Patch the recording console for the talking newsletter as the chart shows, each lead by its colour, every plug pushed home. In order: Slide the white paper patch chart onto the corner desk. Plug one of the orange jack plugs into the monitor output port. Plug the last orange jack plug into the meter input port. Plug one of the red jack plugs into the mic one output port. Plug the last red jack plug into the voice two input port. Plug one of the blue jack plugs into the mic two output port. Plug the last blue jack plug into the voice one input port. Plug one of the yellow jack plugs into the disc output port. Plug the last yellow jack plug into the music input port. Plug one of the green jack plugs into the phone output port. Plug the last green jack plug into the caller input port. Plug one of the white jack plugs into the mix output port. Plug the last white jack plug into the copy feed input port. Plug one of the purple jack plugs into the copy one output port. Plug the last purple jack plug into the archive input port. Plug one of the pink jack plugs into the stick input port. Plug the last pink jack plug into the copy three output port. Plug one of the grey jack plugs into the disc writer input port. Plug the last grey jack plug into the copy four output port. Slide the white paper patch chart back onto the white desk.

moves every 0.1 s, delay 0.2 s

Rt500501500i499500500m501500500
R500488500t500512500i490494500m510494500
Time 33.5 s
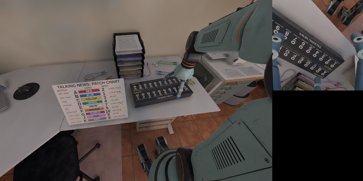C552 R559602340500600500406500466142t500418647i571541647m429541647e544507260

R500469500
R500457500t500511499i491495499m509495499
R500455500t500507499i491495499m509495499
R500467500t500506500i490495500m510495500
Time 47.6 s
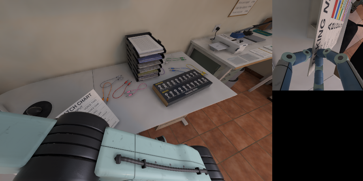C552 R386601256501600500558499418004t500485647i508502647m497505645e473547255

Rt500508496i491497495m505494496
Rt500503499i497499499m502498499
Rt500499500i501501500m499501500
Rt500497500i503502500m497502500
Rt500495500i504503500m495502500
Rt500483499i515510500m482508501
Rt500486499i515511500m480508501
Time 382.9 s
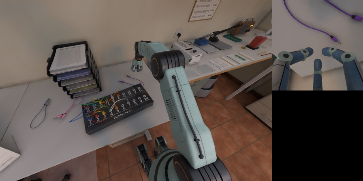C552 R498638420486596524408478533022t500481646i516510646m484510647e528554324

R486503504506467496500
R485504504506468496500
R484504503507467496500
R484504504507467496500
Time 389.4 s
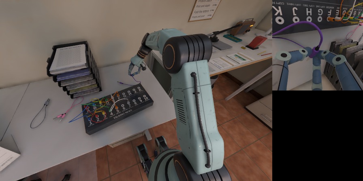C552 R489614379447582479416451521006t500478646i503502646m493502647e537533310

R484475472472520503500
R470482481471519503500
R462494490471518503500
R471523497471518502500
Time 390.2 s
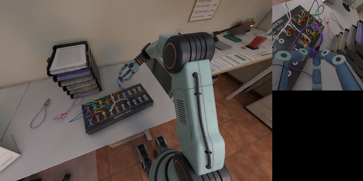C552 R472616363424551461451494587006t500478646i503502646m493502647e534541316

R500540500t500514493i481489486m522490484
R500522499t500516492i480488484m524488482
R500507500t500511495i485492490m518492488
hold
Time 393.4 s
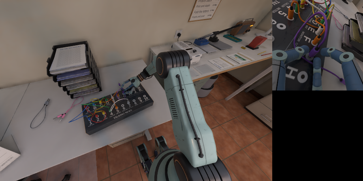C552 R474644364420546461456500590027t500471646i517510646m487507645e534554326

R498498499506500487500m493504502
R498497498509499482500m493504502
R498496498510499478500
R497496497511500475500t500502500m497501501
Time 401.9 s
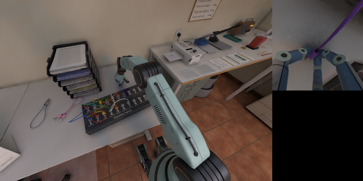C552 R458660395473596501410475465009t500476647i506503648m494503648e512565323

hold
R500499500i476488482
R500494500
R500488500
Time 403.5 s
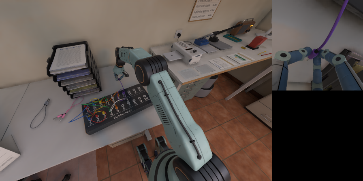C552 R458637395473596500410475466006t500478646i505501647m495502648e514556319

R523447480484508495500
R535464468479509494500
R544478460475510494500
R548490457473511494500
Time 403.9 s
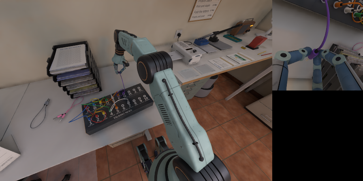C552 R467615386478596483405475481006t500478646i505501647m495502647e518550318

R551496456472511494500
R553500459472511494500
R556502463472510494500
R558509470473509495500
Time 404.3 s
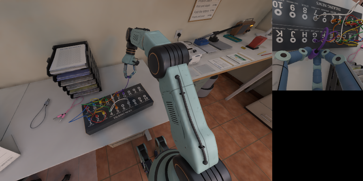C552 R488612366479584450402480506006t500478646i505501647m495502648e528543316

R556519478475509496500
R542538487477508497500
R523553494480506497500
R509553498487503498500
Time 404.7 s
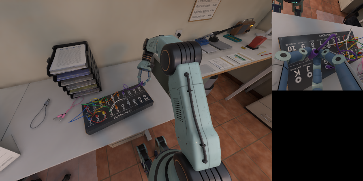C552 R510620356475563426404491525006t500478646i505501647m495502648e537547322

R504542499494501499500
R501523499
R500508499
R500501500500500500500
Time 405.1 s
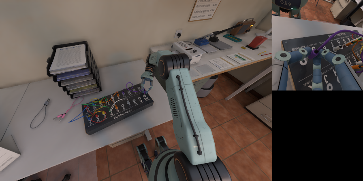C552 R513637355473553420404496529006t500478646i505501647m495502648e538561329

hold
hold
hold
hold
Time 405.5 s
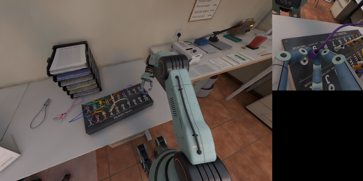C552 R513637355473553420404496529006t500478646i505501647m495502648e538561329

hold
R501501501500500499500t500517492i475487481m525487480
R502501502500501498500t500518491i474487480m526486479
R502502501
R501504500
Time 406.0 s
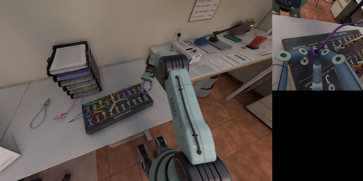C552 R513637355474554420404497529006t500478646i505501647m495502647e538561330

R500506500
R500507501
R501505502
R501503503
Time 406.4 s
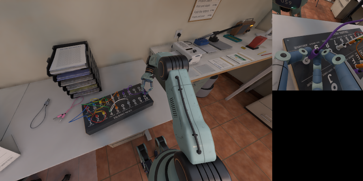C552 R514639355474554420405498530006t500478646i505501647m495502647e538563330

R501503503
R500505501
R500507500
R500507500m526486479
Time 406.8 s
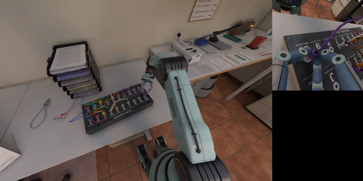C552 R514641356474554420405498530006t500478646i505501647m495502647e539565331

hold
hold
hold
hold
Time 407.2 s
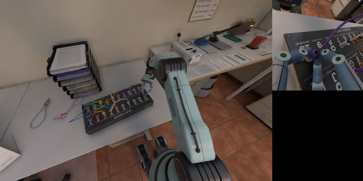C552 R514643356474554420405498530006t500478646i505501647m495502647e538566331

R500501501
Rt500517493i475487481m525486481
Rt500508497i487494492m513493492
Rt500499500i500500501m499500500
Rt500498500i502501500m498501500
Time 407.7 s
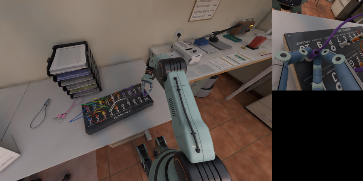C552 R514643356474554420405498530006t500478646i505501647m495502647e538566332

Rt500496500i503502500m496502500
Rt500494500i509506499m491506499
Rt500494500i511507499m488507499
Rt500498500i509507499m490506499
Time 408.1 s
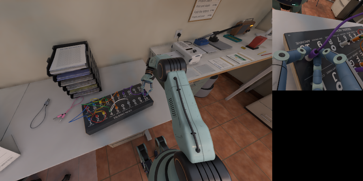C552 R514643356474554420405498530015t500473646i509503647m491504647e538566331

Rt500504501m495503500
R500499499505500498500t500508500
R500497499512500496500t500508500
R500495498520500494500
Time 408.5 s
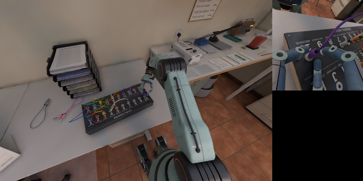C552 R514643356474556422405498530028t500474647i518510646m483510647e538564330

R500495497525500492500t500503500
R501494496529500490500t500503500
R502493495531499489500
R502491494530499490500t500502500
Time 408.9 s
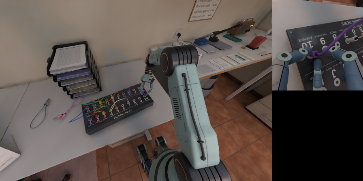C552 R514642356482582446404498529026t500479647i518510647m482510647e536542318

R502491494529500490500
R502492495527500491500t500499500
R502492496523500493500t500499500
R501494498515500495500
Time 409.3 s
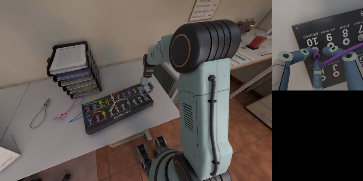C552 R516639355496599486404500528025t500480647i518510647m482510647e535523297

hold
hold
hold
Rt500502500i499500500m502499500
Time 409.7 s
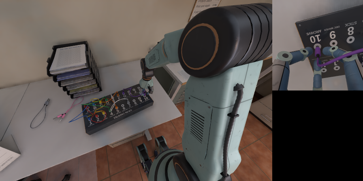C552 R516637354500600500404500528025t500479647i518510647m482510647e536519290

R500499500t500505500i496498500m505497500
R500498500t500505500
Rt500505500i496497500m505497500
Rt500505500i496497500m505497500
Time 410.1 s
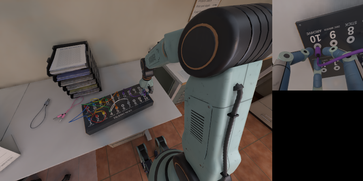C552 R516637354500600500404500528018t500483647i516509647m486508647e536519290

Rt500505500i496497500m505497500
Rt500505500i495498500m505497500
R501501500501500500500t500505500i495498500m506497500
R501503501t500505500i495497500m501500499
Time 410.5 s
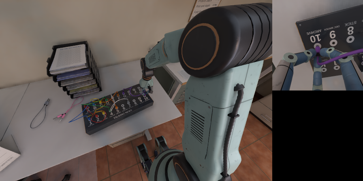C552 R516637354500600500404500528007t500489647i511506647m490505647e536519290

R500507501t500501500i495497500
R500511501t500507496i491495495m511494494
R500514500t500507496i492495495
R500516500
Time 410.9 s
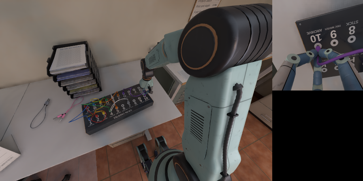C552 R516638355500600501404500528003t500491647i508505647m491505647e535519291

R500514500
R501511499
hold
hold
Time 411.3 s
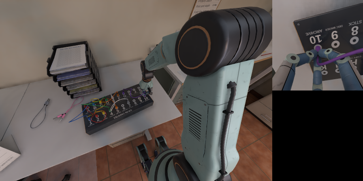C552 R516641356500600501404499528002t500492647i509505647m492504647e535520293

hold
Rt500505498i493496497m508496496
R500509499t500499499i499499498m501500498
R500508499t500492500i506503500m493504500
R500504499t500489500i508505500m491505500
R501493499t500488501i509505501m490506501
R501479500t500493500m492505501
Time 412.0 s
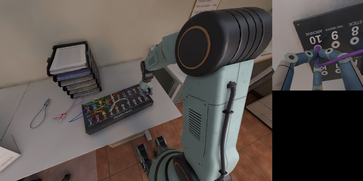C552 R516641355500600501404500528012t500486646i512507646m489506646e535520293

R500467500t500499500i502501500m497502500
R500461500m500501500
R500457500m501499500
R500457500
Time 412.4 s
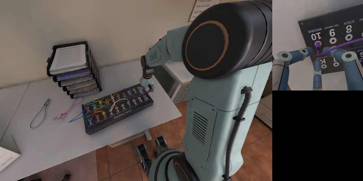C552 R516629355500600501404500528025t500480647i518510646m482510647e537516286

R499458500i499500500
R500460500
R500466500
R500472500
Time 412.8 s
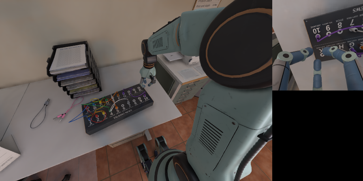C552 R516610355500600501404500528023t500481647i517510646m483509647e539512278

R500485501
R500495501
hold
hold
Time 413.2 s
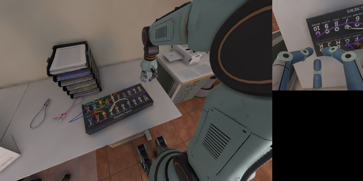C552 R516602355500600501404500528023t500481647i517510646m483509647e540511275

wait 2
B500503500
B500507500
B500513500
B500518500
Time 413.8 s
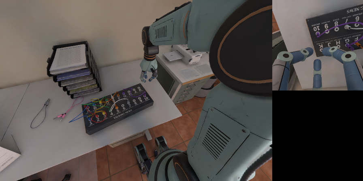C552 R516602355500600500404500528023t500481647i517510646m483509647e540511275

B500522500
B500526500
B499529500
B499532500
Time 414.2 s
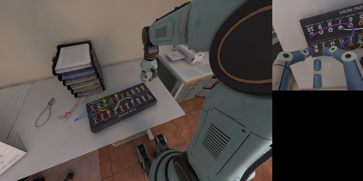C552 R516602355500600500404500528023t500481647i517510646m483509647e540511275

B500534500
B500535500
B500536500
B500536500
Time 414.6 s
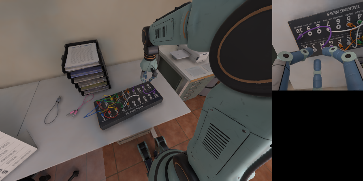C552 R516602355500600500404500528023t500481647i517510646m483509647e540511275

B500536500
B499534500
B499532500
B500529500
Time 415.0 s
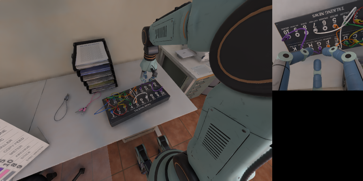C552 R516602355500600500404500528023t500481647i517510646m483509647e540511275

B500525500
B500521500
B500517500
B500512500
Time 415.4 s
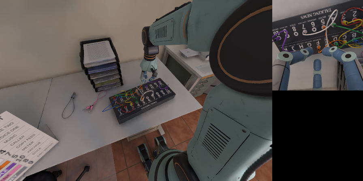C552 R516602355500600500404500528023t500481647i517510646m483509647e540511275

B500507500
hold
hold
R486503498500503500500
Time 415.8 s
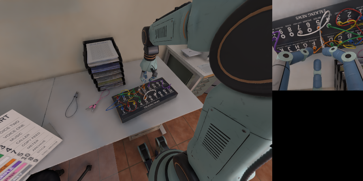C552 R516602355500600500404500528023t500481647i517510646m483509647e540511275

R469506495500508500500
R457508493499517501500
R454509493498527502500
R454509493497532501500
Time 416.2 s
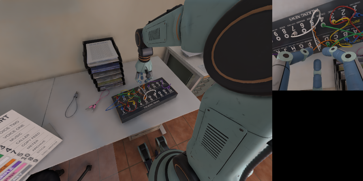C552 R505605353500600500409500541023t500481647i517510646m483509647e537512277

R456508493497533501500
R460508493497532501500
R462507494497533501500
R464507495497532500500
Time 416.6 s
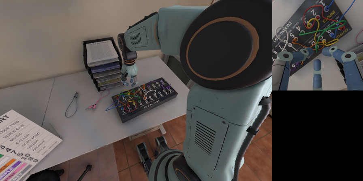C552 R485608350498600496439502579023t500481647i517510646m483509647e531516283

R465507495496533500500
R466507494496533500500
R467506494496532499500
R467506495496532498500
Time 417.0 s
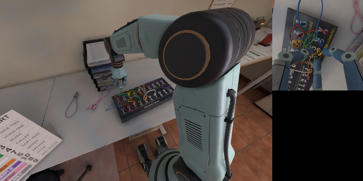C552 R470611347496600492484507598023t500481647i517510646m483509647e524520288

R467507496496533498500
R467507495496532497500
R468506495496532497500
R467506495496532497500
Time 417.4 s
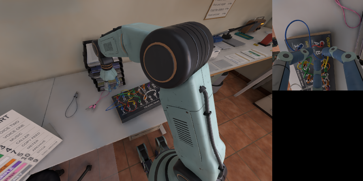C552 R455614345495599488533513594023t500481647i517510646m483509647e515526292

R466507495496532496500
R466509494496532495500
R465510494496533495500
R465511495496532495500
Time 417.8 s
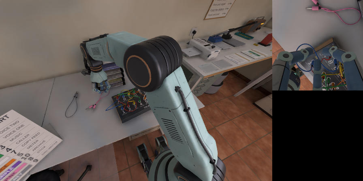C552 R440617342495599484574515566023t500481647i517510646m483509647e506534295

R465513495496532495500
R464518495496532494500
R466525495496532493500
R475536496496531493500
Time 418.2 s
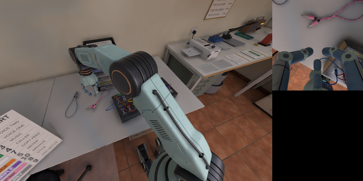C552 R424623340495598480597510522023t500481647i517510646m483509647e495546299

R485544498496529494500
R493544499497520496500
R499536500499509498500
R501521500
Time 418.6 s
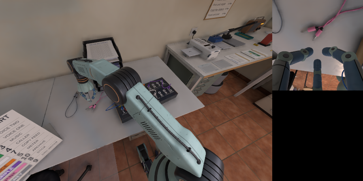C552 R417641338495597476598500482023t500481647i517510646m483509647e487560302

hold
hold
hold
R500500500500501500500t500489500i492495500m509496500
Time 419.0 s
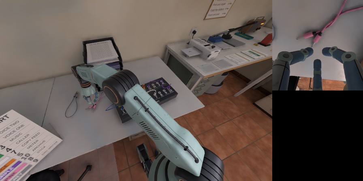C552 R417646338495597476598500480023t500481647i517510646m483509647e487561302

Rm510495500
Ri491495500
Ri495497500
hold
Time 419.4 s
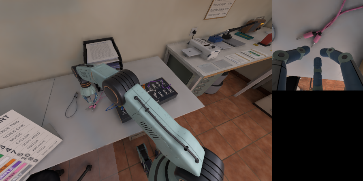C552 R417646338495597476598500479019t500470647i510506647m491505647e487561302

Rm501499500
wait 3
R499509493501499500500
R499518486502498500500
R499522485
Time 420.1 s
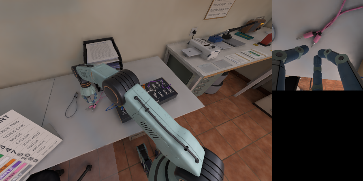C552 R417647338495597476598500479016t500470647i508504647m492504647e487561302

R498523488
R498522493
R499518498
R501513500
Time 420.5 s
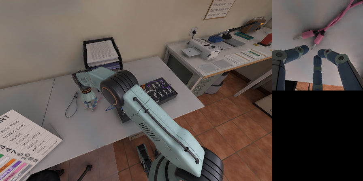C552 R416656332496597478598500480016t500470647i508504647m492504647e485562301

R501508502
R501503506
R502501510
R502500512
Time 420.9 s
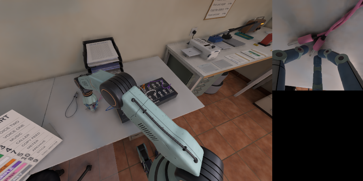C552 R416661333495597478598500480016t500470647i508504647m492504647e484564302

R502501511
R502503509
R501504506
R500503503
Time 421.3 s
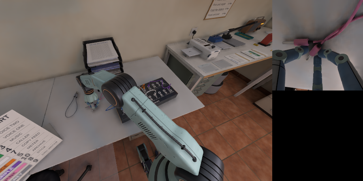C552 R417662337495597478598500480016t500470647i508504647m492504647e485567304

hold
Ri502499501
hold
Rt500505500i498498500m505498499
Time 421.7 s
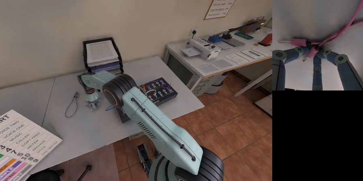C552 R417662339495597478598500480015t500470647i506504646m492504647e485568304

hold
Rt500505500
Rt500505500i498498500m504499499
Rt500505500
Rt500501500i499499500
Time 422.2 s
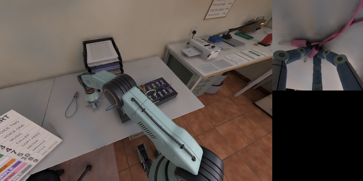C552 R417662339495597478598500480011t500475647i505504646m493503648e485568304

Rt500506497i492495494m512494493
Rt500513494i484490488m520490486
Rt500517492i479487484m525487482
hold
